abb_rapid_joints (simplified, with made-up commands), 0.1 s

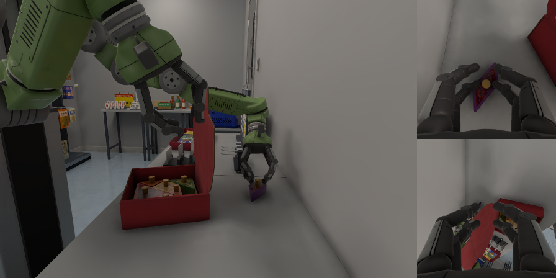R joints 16 -12 79 67 93 -151 -142, 540 -210 1029, 37 38 -85, -80 -33 -50, 24, tips 18 -20 146, 18 20 147, -18 20 147, -18 -20 146. L joints 4 46 21 11 72 -96 22, 678 71 820, 6 -67 -74, -100 -9 0, 25, tips 18 20 147, 18 -21 147, -18 -20 147, -18 20 147. Torso joints 668. Base. Camera 654 -579 1083, -19 96 -23, 98 20 1
T_ROB_R: MoveAbsJ [16.4,-12.2,79.3,66.7,93.0,-150.6,-142.0], v10, fine, tool0;
T_ROB_R: g_MoveTo 23.8;
T_ROB_R: Set_thumb [18.4,-19.8,146.3];
T_ROB_R: Set_index [18.4,20.0,146.7];
T_ROB_R: Set_middle [-18.4,20.5,146.5];
T_ROB_R: Set_ring [-18.4,-20.3,146.5];
T_ROB_L: MoveAbsJ [4.0,46.4,20.8,11.1,71.9,-96.4,21.9], v10, fine, tool0;
T_ROB_L: g_MoveTo 25.0;
T_ROB_L: Set_thumb [18.4,20.5,146.8];
T_ROB_L: Set_index [18.4,-20.6,146.8];
T_ROB_L: Set_middle [-18.4,-19.9,146.5];
T_ROB_L: Set_ring [-18.4,19.8,146.8];
Set_torso [668.5];
Set_base [0.0,0.0,0.0];

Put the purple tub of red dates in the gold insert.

T_ROB_R: Set_index [18.4,19.9,145.9];
T_ROB_R: Set_middle [-18.4,20.6,147.1];
T_ROB_R: Set_ring [-18.4,-20.4,146.4];
T_ROB_L: MoveAbsJ [4.0,46.3,20.9,11.1,71.9,-96.4,21.9], v10, fine, tool0;
T_ROB_L: g_MoveTo 18.8;
T_ROB_L: Set_thumb [18.4,14.5,146.8];
T_ROB_L: Set_index [18.4,-15.6,146.8];
T_ROB_L: Set_middle [-18.4,-14.9,146.5];
T_ROB_L: Set_ring [-18.4,14.8,146.8];
